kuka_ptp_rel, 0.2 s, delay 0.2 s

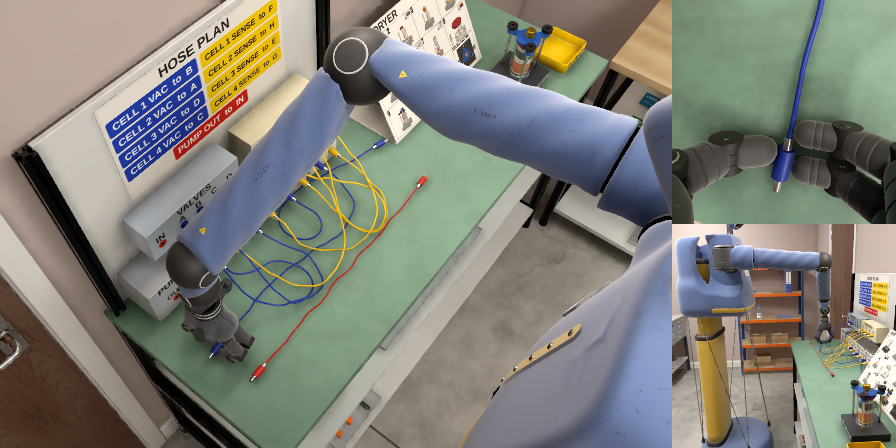R joints 89 -8 -126 81 -55 4 -19, 688 224 2, 1 0 -100, -94 -34 -1, 11, tips 0 -17 158, 15 17 159, -15 17 159. Torso joints 887. Base. Camera 115 464 1319, 39 -40 -83, -72 -70 0

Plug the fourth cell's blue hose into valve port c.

PTP_REL {A1 -0.01, A2 -0.01, A3 -0.01, A4 -0.05, A5 0.00, A6 0.03, A7 -0.03}
GRIP(10.3)
SET_index({index_x 0.0, index_y -2.8, index_z -0.3})
SET_middle({middle_x 0.0, middle_y 3.7, middle_z -0.3})
